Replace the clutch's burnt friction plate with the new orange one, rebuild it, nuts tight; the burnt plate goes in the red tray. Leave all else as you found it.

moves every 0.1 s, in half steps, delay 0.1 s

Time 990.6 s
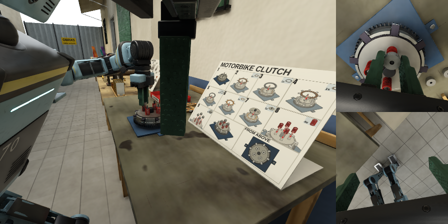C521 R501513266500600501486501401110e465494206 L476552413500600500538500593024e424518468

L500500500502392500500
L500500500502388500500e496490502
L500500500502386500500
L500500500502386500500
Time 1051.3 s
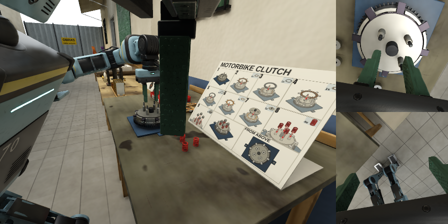C521 R501513266500600501486501401110e465494206 L484549410499600500409499458035e430509464

L500546500
L500536500
L500524500
L500514500
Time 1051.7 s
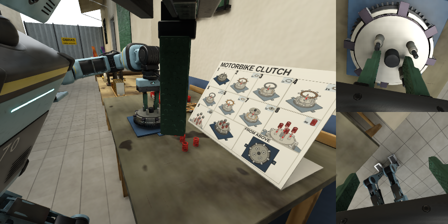C521 R501513266500600501486501401110e465494206 L484557410500600500409499458035e430514465

hold
hold
L500500500500500500472
hold
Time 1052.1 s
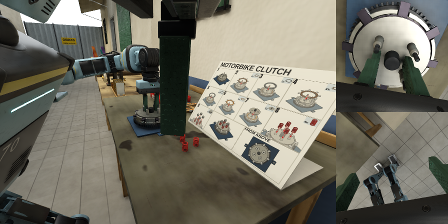C521 R501513266500600501486501401110e465494206 L484558410500600500409500458035e430514465

hold
hold
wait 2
L500480500
L500456500
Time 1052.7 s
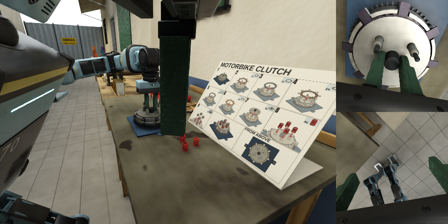C521 R501513266500600501486501401110e465494206 L484558410500600500409500458023e430514465

L500438500e504470496
L499434494e505464491
L503440474
L507454447
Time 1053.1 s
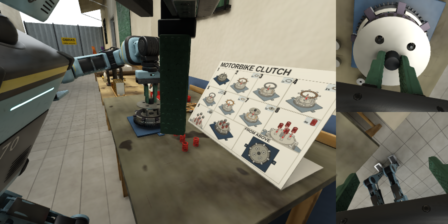C521 R501513266501600501486501401110e465493206 L484547410500600500409500458023e430509464

L510472421
L510492402
L512498394
L511500392500500498500e564482433
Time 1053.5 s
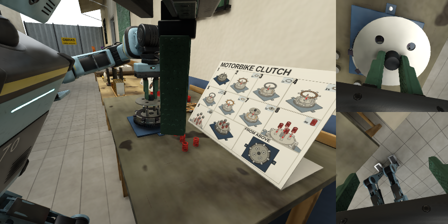C521 R501513266500600501486501401110e465494206 L486541394499600500409500458023e442505455

L512504394e561480426
L510510400e555488426
L508540417e544508441
L506570441
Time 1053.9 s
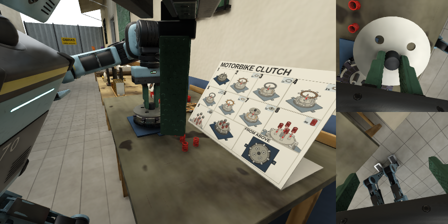C521 R501513266500600500486501401110e465494206 L488542372500600500409500458023e455501440

L503592470
L501598490
L498586500
L498570502500500500500
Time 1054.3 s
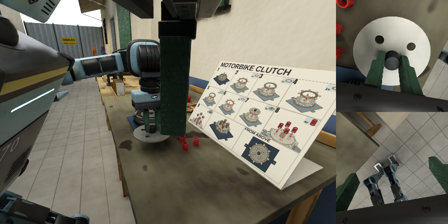C521 R501513266500600501486501401110e465494206 L489560363500600500409500458023e460510435

L498546502e500520502
L500526500e500506500
L500510500
hold
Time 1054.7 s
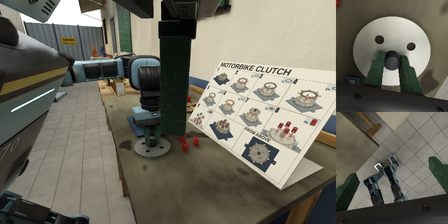C521 R501513266500600501486501401110e465494206 L489571363500600500409500458023e460515436

hold
L500502500500500500512
hold
hold
